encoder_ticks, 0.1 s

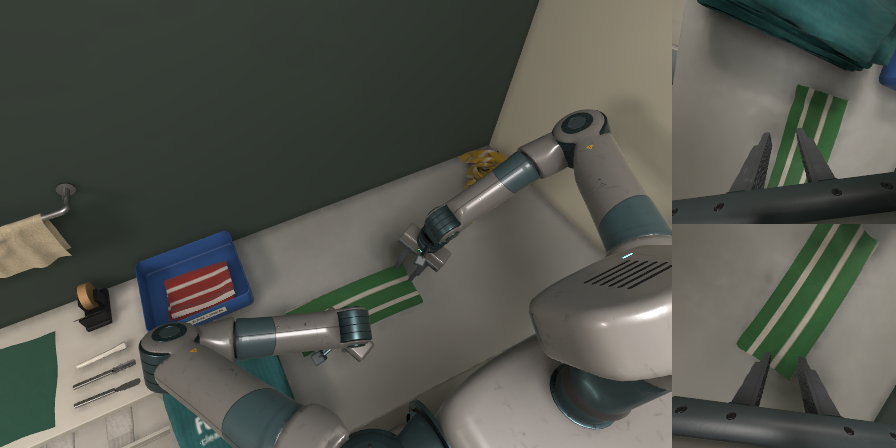R joints 89 34 -124 117 -122 50 -21, 533 -126 101, 18 19 -97, 87 42 25, 42. L joints 69 35 -109 136 -141 88 43, 426 139 103, 30 2 -95, 86 42 28, 40. Torso joints 860. Base. Camera 54 279 1119, 56 -23 -79, -42 -91 -4
3059,2439,638,3377,663,2611,1811,42,2835,2448,811,3594,447,3053,2532,40,860,0,0,2048

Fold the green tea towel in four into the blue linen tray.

3090,2417,621,3277,849,2529,1542,42,2804,2375,868,3568,489,3101,2644,43,860,0,0,2048
